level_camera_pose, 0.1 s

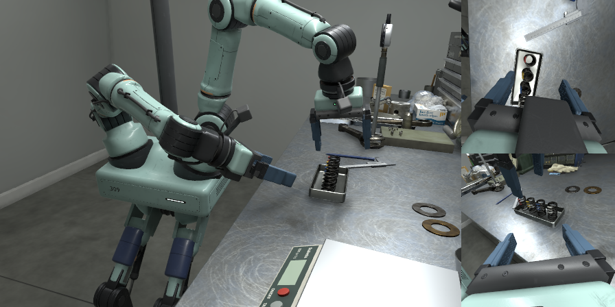R 107 283 757, 86 39 34, 36 1 -93, 94. L 259 236 824, 25 95 20, 93 -18 -32, 94. Camera 337, 1 31 95, 100 -4 0
R527571439586539534536501407094 L565559456525595520593482468094

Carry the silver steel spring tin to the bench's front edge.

R532573440586539533536500407094 L565559456525595521593482468094
